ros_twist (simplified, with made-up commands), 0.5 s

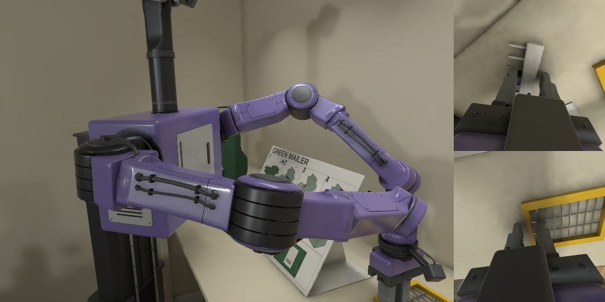R 563 -33 17, 0 0 -100, 75 66 0, 26. L 598 188 18, 0 0 -100, -8 -100 0, 40. Base. Camera 446 -673 476, -33 92 -21, 94 33 -4

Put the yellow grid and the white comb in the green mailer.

right_twist: {linear: {x: 0.000, y: 0.000, z: 0.000}, angular: {x: 0.00, y: 0.00, z: 0.00}}
right_gripper: {position: 0.014}
left_twist: {linear: {x: 0.000, y: 0.000, z: 0.000}, angular: {x: 0.00, y: 0.00, z: 0.00}}
left_gripper: {position: 0.029}
cmd_vel: {linear: {x: 0.000, y: 0.000}, angular: {z: 0.000}}
